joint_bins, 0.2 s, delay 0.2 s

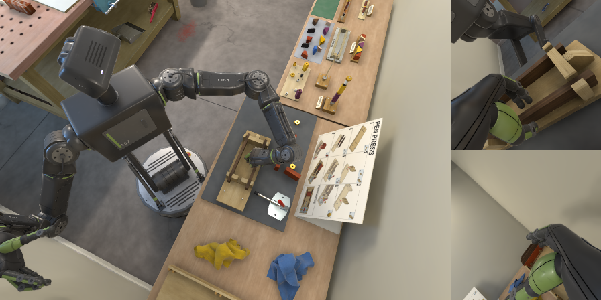R joints 26 42 45 132 -97 86 -94, 375 -319 423, 47 88 -9, 88 -47 5, 96, tips 15 -12 123, 21 106 124, 4 106 125, -13 107 122, -28 104 102. L joints 86 59 -96 75 122 -102 -132, 412 359 65, 2 -8 -100, 85 53 -3, 31, tips 14 -23 124, 23 -70 125, 4 -70 125, -10 -41 61, -22 -39 55. Torso joints 370. Base. Camera 632 49 1030, -33 22 -92, 59 81 -2

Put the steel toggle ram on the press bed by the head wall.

128 128 128 128 128 128 128 255 128 128 128 128 128 128 128 128 128 128 128 128 128 128 128 138 130 135 128 131 114 136 80 128 128 128 128 128 128 128 128 128 128 128 128 128 128 128 128 128 128 128
